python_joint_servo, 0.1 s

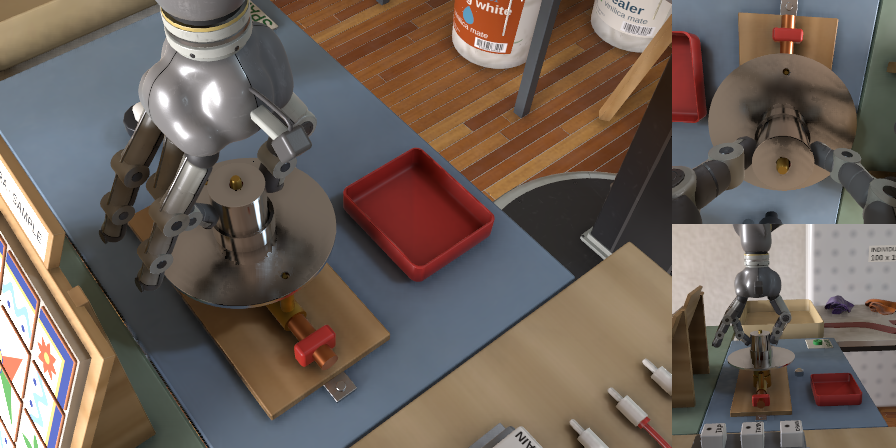R joints 3 41 -9 77 -14 74 -33, 704 -96 985, 0 0 -100, 100 0 0, 44, tips 0 -35 175, 30 104 172, 0 32 177, -30 106 171. Torso joints 757. Camera 890 298 1515, -36 -47 -80, -80 60 0
arm.servo_j([0.047, 0.721, -0.160, 1.336, -0.239, 1.287, -0.582])
arm.gripper.move(0.044)
arm.move_thumb(0.000, -0.035, 0.175)
arm.move_index(0.030, 0.104, 0.172)
arm.move_middle(0.000, 0.032, 0.177)
arm.move_ring(-0.030, 0.106, 0.171)
torso.move(0.757)

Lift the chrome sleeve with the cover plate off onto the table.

arm.servo_j([0.044, 0.691, -0.165, 1.304, -0.270, 1.364, -0.605])
arm.gripper.move(0.029)
arm.move_thumb(0.000, -0.011, 0.167)
arm.move_index(0.030, 0.098, 0.175)
arm.move_middle(0.000, -0.004, 0.163)
arm.move_ring(-0.030, 0.098, 0.175)
